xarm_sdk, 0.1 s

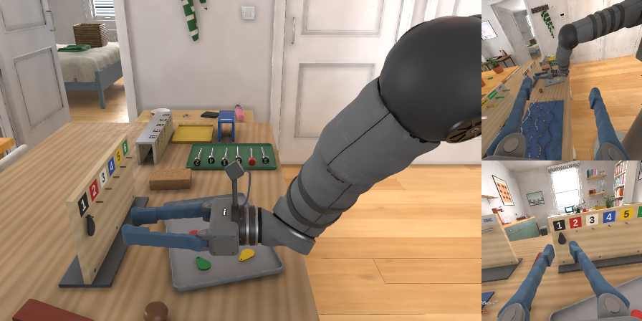R 736 -279 904, 99 11 0, 11 -99 0, 33. L 388 145 1115, 20 -96 -21, -93 -12 -35, 124. Camera 524 176 1239, 9 -90 -42, -99 -10 0
right.set_servo_cartesian([735.9, -279.0, 904.4, 179.3, -89.8, 6.8])
right.set_gripper_position(227)
left.set_servo_cartesian([388.1, 145.3, 1115.1, -121.3, -65.9, -139.0])
left.set_gripper_position(850)

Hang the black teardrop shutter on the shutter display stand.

right.set_servo_cartesian([715.4, -281.1, 908.3, 9.0, -89.9, 177.3])
